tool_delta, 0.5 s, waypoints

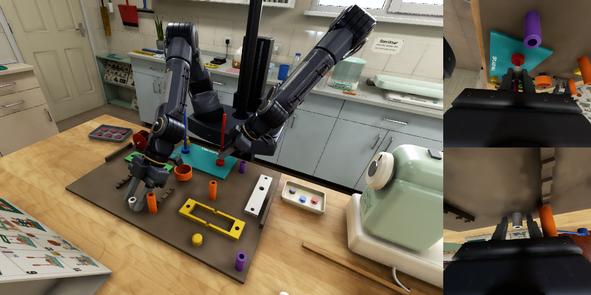R -211 461 388, -39 79 -48, 77 0 -64, 40. L 35 423 588, -61 78 11, -18 0 -98, 19. Base. Camera 491, 4 56 83, 100 -7 0

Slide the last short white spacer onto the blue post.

R500500501 L510500512500500500481 B500500500
